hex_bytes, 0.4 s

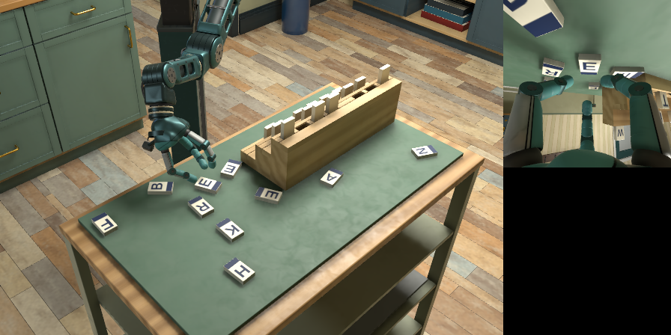R -121 854 1046, 63 73 -27, 66 -32 68, 49, tips 0 -33 152, 28 16 152, -28 16 153. Base. Camera 1776, 0 63 78, 100 0 0

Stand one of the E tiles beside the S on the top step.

8C07AD8D37EB7EF81DA8A800800800800800800800800800800800800
